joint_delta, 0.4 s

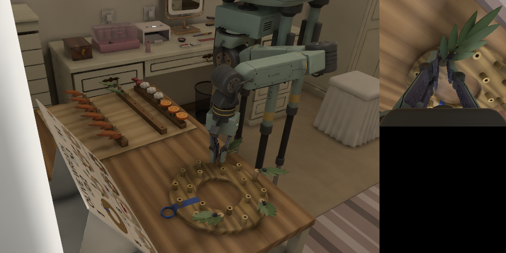R joints -93 107 86 114 74 87 -41, 592 245 57, 0 1 -100, -33 94 1, 14. Torso joints 589. Base. Camera 1293 722 672, -65 -55 -52, -67 74 5

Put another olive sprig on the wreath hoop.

R502501499496495504502515 B500500500
